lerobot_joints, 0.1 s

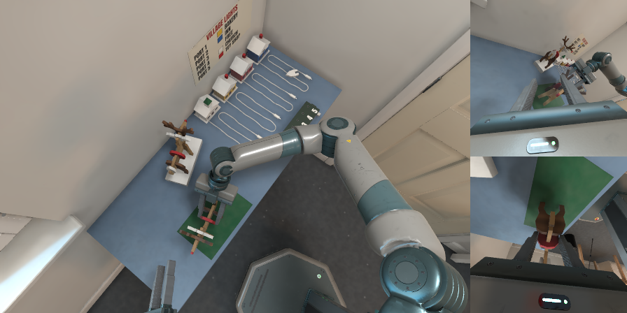R joints 35 52 -50 103 87 -69 -57, 524 -218 116, -2 57 -82, -100 -2 1, 55. L joints 11 12 -18 110 -116 62 9, 571 -24 200, 37 -87 -33, -44 -47 76, 62. Torso joints 857. Base. Camera 408 -164 1119, 11 -28 -95, -92 -40 1
{"right_j1.pos": 34.9, "right_j2.pos": 51.7, "right_j3.pos": -50.2, "right_j4.pos": 103.4, "right_j5.pos": 87.0, "right_j6.pos": -68.7, "right_j7.pos": -56.6, "right_grip.pos": 43, "left_j1.pos": 10.9, "left_j2.pos": 11.8, "left_j3.pos": -17.8, "left_j4.pos": 110.4, "left_j5.pos": -116.0, "left_j6.pos": 62.5, "left_j7.pos": 9.2, "left_grip.pos": 48, "t1.pos": 856.7, "forward.pos": 0.0, "left.pos": 0.0, "turn_left.pos": 0.0}

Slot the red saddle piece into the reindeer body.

{"right_j1.pos": 34.7, "right_j2.pos": 51.7, "right_j3.pos": -50.3, "right_j4.pos": 103.2, "right_j5.pos": 87.0, "right_j6.pos": -68.6, "right_j7.pos": -56.9, "right_grip.pos": 55, "left_j1.pos": 11.0, "left_j2.pos": 11.8, "left_j3.pos": -17.8, "left_j4.pos": 110.4, "left_j5.pos": -116.0, "left_j6.pos": 62.5, "left_j7.pos": 9.2, "left_grip.pos": 48, "t1.pos": 856.5, "forward.pos": 0.0, "left.pos": -0.1, "turn_left.pos": 0.0}
